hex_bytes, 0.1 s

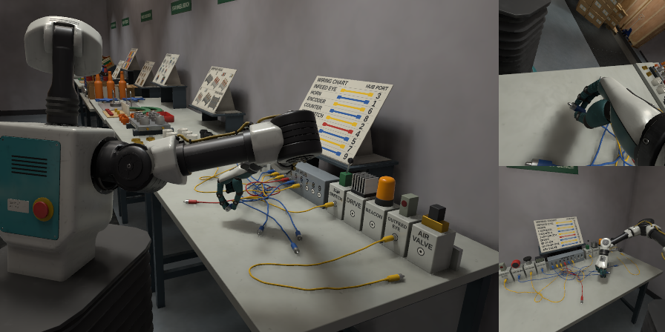R -47 457 1088, -1 100 0, -92 -1 40, 9, tips 14 34 125, 24 58 125, 6 58 125, -10 42 57, -22 41 52. Base. Camera 522, 1 29 96, 100 -3 0

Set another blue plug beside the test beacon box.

81870B7F880C80565BFFF8008008008008008008008008007F480E7F5800800800800800800
